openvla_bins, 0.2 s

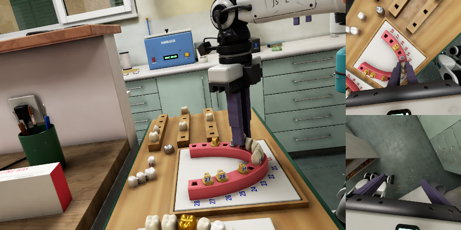R 611 -444 1216, 16 94 31, 72 -33 62, 128. L 152 48 570, 16 94 31, 69 -33 64, 18. Base. Camera 322, -16 -94 -31

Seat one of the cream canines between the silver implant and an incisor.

128 128 128 128 128 128 255 130 139 132 128 128 128 17 128 128 128
